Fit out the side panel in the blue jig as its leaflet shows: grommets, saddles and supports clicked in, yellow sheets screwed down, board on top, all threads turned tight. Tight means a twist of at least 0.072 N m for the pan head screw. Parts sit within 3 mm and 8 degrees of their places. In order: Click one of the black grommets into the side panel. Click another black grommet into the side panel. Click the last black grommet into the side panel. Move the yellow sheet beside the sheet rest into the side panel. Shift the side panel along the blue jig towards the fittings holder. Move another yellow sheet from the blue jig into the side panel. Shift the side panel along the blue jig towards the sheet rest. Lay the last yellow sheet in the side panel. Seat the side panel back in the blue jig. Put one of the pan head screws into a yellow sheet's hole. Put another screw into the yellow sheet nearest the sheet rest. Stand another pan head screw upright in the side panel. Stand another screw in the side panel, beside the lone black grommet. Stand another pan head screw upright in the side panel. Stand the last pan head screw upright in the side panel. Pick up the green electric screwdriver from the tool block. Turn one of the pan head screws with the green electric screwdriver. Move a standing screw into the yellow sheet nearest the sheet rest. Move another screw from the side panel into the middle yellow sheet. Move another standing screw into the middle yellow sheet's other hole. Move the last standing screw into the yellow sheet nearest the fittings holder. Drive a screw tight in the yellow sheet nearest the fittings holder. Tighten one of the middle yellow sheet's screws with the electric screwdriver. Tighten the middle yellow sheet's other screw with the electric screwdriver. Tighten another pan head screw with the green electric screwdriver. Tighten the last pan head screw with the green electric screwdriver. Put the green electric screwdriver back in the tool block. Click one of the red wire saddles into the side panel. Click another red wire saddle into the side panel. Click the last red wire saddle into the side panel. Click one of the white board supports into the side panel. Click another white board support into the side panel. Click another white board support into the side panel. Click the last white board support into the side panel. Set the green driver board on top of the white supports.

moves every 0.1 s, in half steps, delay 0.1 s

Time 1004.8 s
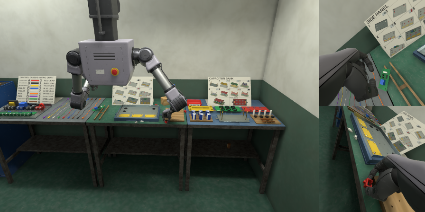C524 R516704626496600503430495571007t514530624i522561625m505544571r489540563l473538557e530624536 L356651680500600500494500400009t515470608i522437610m505456574r489460566l473462559e353643586

Rm500500497r500500497l500500498
Rt503513496i499487495m500500497l500500498
R500498500m500500497r500501497l500501498
R500492500
R502482501m500500497r500501498l500501498
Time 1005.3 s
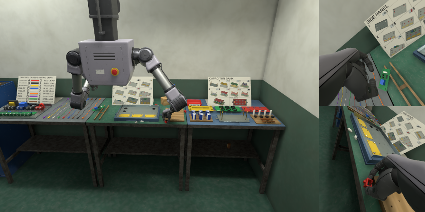C524 R516703626496600503430495571007t514530624i522561625m505544566r488541559l473538554e530624536 L356651680500600500494500400009t515470608i522437610m505456574r489460566l473462559e353643586

R502468501
R502460501t504513496m500501498r500501498l500501498
R500474500
hold
hold
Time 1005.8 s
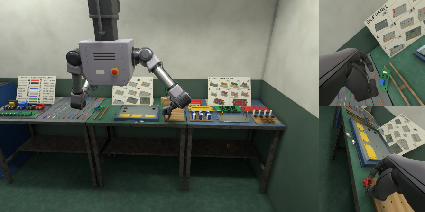C524 R516696626496600503430495571008t515530624i522561625m505545563r488542556l472540551e536618534 L356651680500600500494500400009t515470608i522437610m505456574r489460566l473462559e353643586

hold
R514484543500514500500
R523470585500530500500
R528472605500536500500
R527482600500536500500
